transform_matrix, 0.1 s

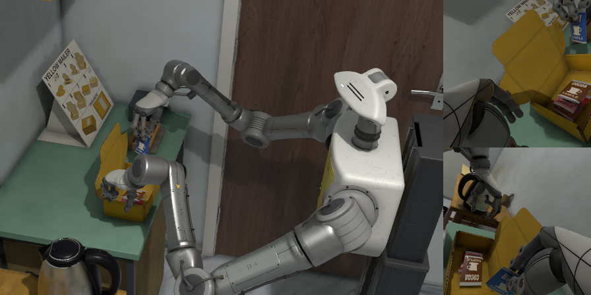R 702 -255 170, 12 24 -96, 58 77 26, 1, tips 17 41 135, 27 57 136, 7 59 135, -11 46 60. L 697 27 127, 8 -4 -100, -88 46 -9, 44, tips 14 -21 134, 25 -81 136, 7 -81 135, -11 -43 72. Base. Camera 273 1370 1347, 9 -81 -58, -98 -16 8
right matrix: -0.809 0.575 0.118 0.702 0.585 0.774 0.241 -0.255 0.047 0.264 -0.963 0.170; gripper: 0.001; thumb: 0.017 0.041 0.135; index: 0.027 0.057 0.136; middle: 0.007 0.059 0.135; ring: -0.011 0.046 0.060
left matrix: -0.463 -0.883 0.076 0.697 -0.886 0.462 -0.038 0.027 -0.002 -0.085 -0.996 0.127; gripper: 0.044; thumb: 0.014 -0.021 0.134; index: 0.025 -0.081 0.136; middle: 0.007 -0.081 0.135; ring: -0.011 -0.043 0.072
base: 0.000 0.000 0.000

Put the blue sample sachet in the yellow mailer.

right matrix: -0.896 0.431 0.103 0.695 0.442 0.846 0.298 -0.206 0.041 0.312 -0.949 0.163; gripper: 0.000; thumb: 0.017 0.054 0.130; index: 0.024 0.050 0.133; middle: 0.006 0.054 0.133
left index: 0.025 -0.080 0.136; middle: 0.007 -0.081 0.136
